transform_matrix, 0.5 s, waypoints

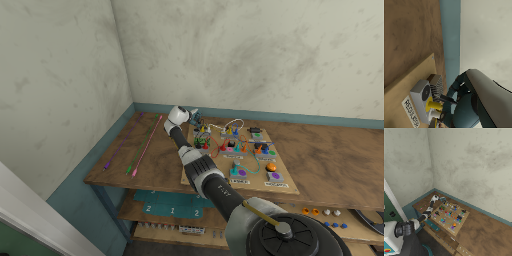R 582 -581 63, -40 -63 -67, 82 -57 4, 2, tips 18 34 106, 18 57 108, 7 45 62, -10 43 56, -22 42 51. Base. Head -41 34. Camera 92 -63 561, 59 -54 -60, -65 -76 4
matrix: 0.409 0.819 -0.402 0.582 0.529 -0.572 -0.627 -0.581 -0.744 0.043 -0.667 0.063; gripper: 0.002; thumb: 0.018 0.034 0.106; index: 0.018 0.057 0.108; middle: 0.007 0.045 0.062; ring: -0.010 0.043 0.056; little: -0.022 0.042 0.051
base: 0.000 0.000 0.000
head: -0.712 0.588

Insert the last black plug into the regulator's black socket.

matrix: 0.403 0.820 -0.407 0.582 0.534 -0.572 -0.622 -0.578 -0.743 0.033 -0.668 0.046; gripper: 0.000; thumb: 0.018 0.040 0.104; index: 0.020 0.050 0.104; middle: 0.007 0.045 0.063; ring: -0.011 0.044 0.055
